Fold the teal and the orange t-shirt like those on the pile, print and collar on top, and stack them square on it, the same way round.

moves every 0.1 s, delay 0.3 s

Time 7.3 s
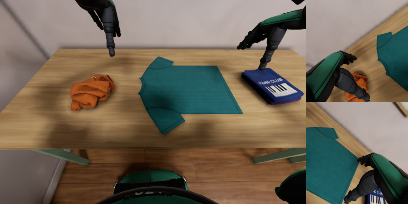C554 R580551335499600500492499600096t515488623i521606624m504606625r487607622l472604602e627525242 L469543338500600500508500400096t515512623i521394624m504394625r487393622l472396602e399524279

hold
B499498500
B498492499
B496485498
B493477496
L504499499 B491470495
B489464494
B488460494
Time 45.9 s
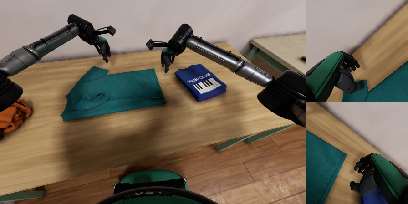C554 R515592373500600501486499599033t515523624i521571625m504571625r488571622l472573610e585553294 L435592393500600500508500400038t515480624i521427625m504427625r487427621l472425609e412542287

R496499502 L494499499500499500500r500502500l500502500
R491500506500499500500 L488500499500498500500t500491499i500505499m500502500
R487501509500498500500 L483501499500498500500t500498500i500502500
R486501510500498500500 L482501499500498500500t500492499i500504500m500502500r500501500l500501500
R485501510500498500500 L480501499500497500500t501482495i500510498m500506499
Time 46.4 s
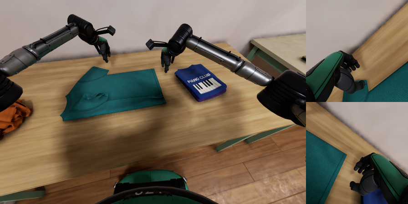C554 R514592374500600500486500599033t515523624i521571625m504571625r488571622l472573610e584553294 L434592393500600500508500400038t515480624i521427625m504427625r488427621l472425609e412542287

R485502511500498500500 L479501499500496500500t500498500i500501500m500501500
R485502511500497500500 L479502499500497500500t500507502i500497501
R485503511 L479503500500497500500i500494501
R486504511500499501500 L480504500
R487505510500499501500 L482504500500498500500
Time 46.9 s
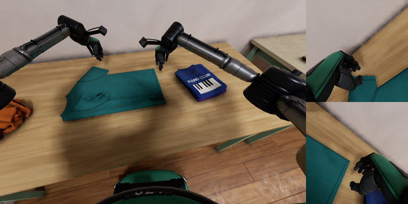C554 R507593379500600500482500598033t515523624i521571625m504571625r488571622l472573610e575552298 L424593392500600500514500401016t516464621i521436624m504432624r488429621l472427609e409543285

R489505509501499500500 L485504501
R491506508 L487505501
R493510507 L489509502
R494513507500500500500 L491513502
R495516505 L493516501
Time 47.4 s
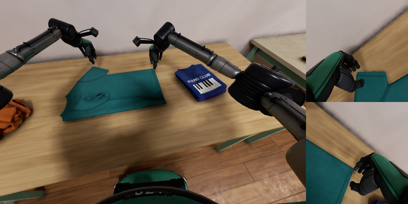C554 R500595385500600500479500598033t515523624i521571625m504571625r488571622l472573610e565552300 L414595392500600500517500402032t515476625i521430625m504430625r488429621l472427609e407544284

R496516504 L495518501
R498515503 L496516502
R498512502 L497513501
R499507501 L499508500
hold
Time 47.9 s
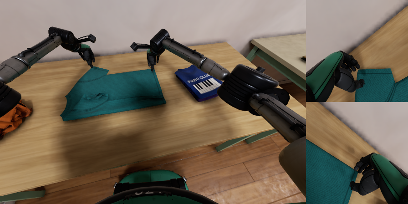C554 R496602388500600500479500598033t515523624i521571625m504571625r488571622l472573610e558553300 L409602393500600500517500402032t515476625i521430625m504430625r488429621l472427609e410546285

hold
hold
hold
hold
L499499500
hold
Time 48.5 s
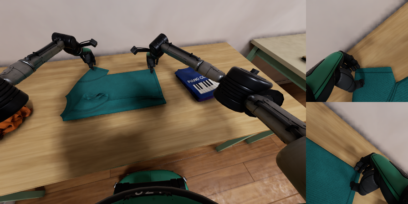C554 R496606389500600500479500598033t515523624i521571625m504571625r488571622l472573610e556554300 L408606394500600500517500402032t515476625i521430625m504430625r488429621l472427609e412548285

hold
L501499500
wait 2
R500501501 L500501500
R500502503 L499502501
R500503505 L499504502
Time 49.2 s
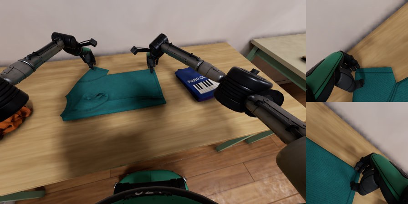C554 R496606389500600500479500598033t515523624i521571625m504571625r488571622l472573610e556555300 L408606394500600500517500402032t515476625i521430625m504430625r488429621l472427609e412548286

R500504505 L500505502
R499505504 L501506501
R500506502 L500506500
R500506501 L500506500
R500506500 L500506500
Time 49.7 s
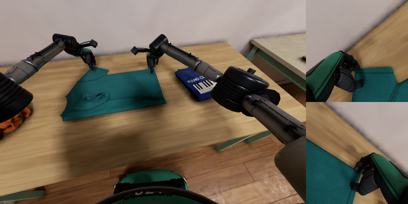C554 R496607391500600500479500598033t515523624i521571625m504571625r488571622l472573610e554554300 L408608394500600500517500402032t515476625i521430625m504430625r488429621l472427609e414548287

R500506499 L500505500
R500506499 L500504500
hold
hold
Rt501501501 Lt500501499
